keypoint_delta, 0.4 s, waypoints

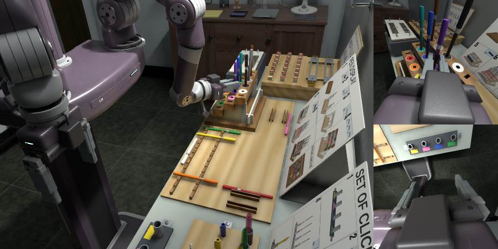R -234 365 401, 0 100 0, -35 0 -94, 94. L 130 518 1003, 82 17 55, 55 0 -83, 16. Base. Camera 1459, -4 56 83, 100 8 0

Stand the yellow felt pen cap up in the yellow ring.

R500500500500500499500500499 L465472487502545457515536463 B500500500
